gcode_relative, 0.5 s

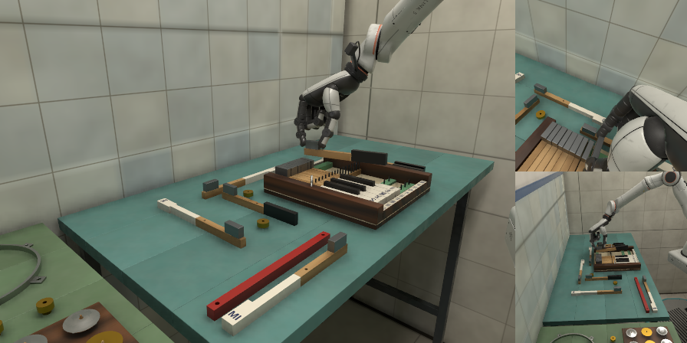R 602 -325 120, 4 36 -93, 96 -28 -7, 21, tips 21 36 177, 21 93 178, 9 63 93, -14 59 83, -30 58 76. Base. Camera 341 605 350, 39 -86 -31, -91 -41 -1

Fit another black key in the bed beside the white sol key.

G91 G1 X2.9 Y-3.6 Z-11.0 A-0.1 B0.1 C-1.9 S5.4
M100 (thumb) 0.0 -1.2 0.1
M100 (ring) -0.9 0.7 -1.0
